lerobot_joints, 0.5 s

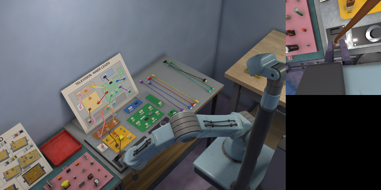R joints -77 51 -26 105 -69 20 119, 447 437 64, 64 0 -76, 0 -100 0, 15. Torso joints 573. Base. Camera -267 877 1343, 53 -46 -71, -71 -70 -7
{"j1.pos": -76.7, "j2.pos": 50.7, "j3.pos": -25.5, "j4.pos": 104.7, "j5.pos": -69.3, "j6.pos": 20.2, "j7.pos": 118.5, "grip.pos": 21, "t1.pos": 572.9, "forward.pos": 0.0, "left.pos": 0.0, "turn_left.pos": 0.0}

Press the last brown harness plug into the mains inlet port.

{"j1.pos": -77.4, "j2.pos": 52.4, "j3.pos": -26.6, "j4.pos": 104.5, "j5.pos": -69.8, "j6.pos": 18.7, "j7.pos": 120.9, "grip.pos": 0, "t1.pos": 572.8, "forward.pos": 0.0, "left.pos": 0.0, "turn_left.pos": 0.0}
